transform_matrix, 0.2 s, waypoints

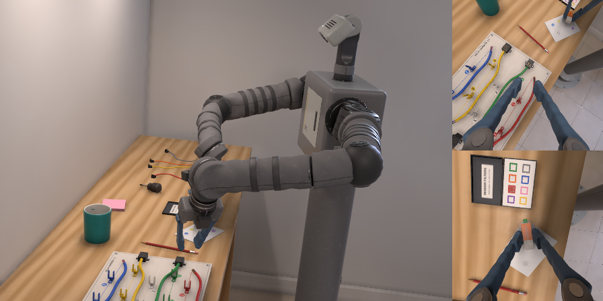R 440 101 28, 3 -18 -98, -100 -7 -2, 20. L 498 440 122, 12 -45 -88, -97 -25 0, 28. Camera 588 1761 798, -12 -95 -31, -99 10 8
right matrix: 0.066 -0.997 0.028 0.440 -0.980 -0.070 -0.184 0.101 0.186 -0.015 -0.982 0.028; gripper: 0.020
left matrix: 0.218 -0.969 0.115 0.498 -0.856 -0.247 -0.455 0.440 0.469 0.000 -0.883 0.122; gripper: 0.028

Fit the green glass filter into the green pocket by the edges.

right matrix: 0.109 -0.993 0.036 0.441 -0.977 -0.113 -0.183 0.104 0.186 -0.015 -0.982 0.035; gripper: 0.011
left matrix: 0.216 -0.970 0.113 0.498 -0.854 -0.244 -0.459 0.439 0.472 0.002 -0.881 0.122
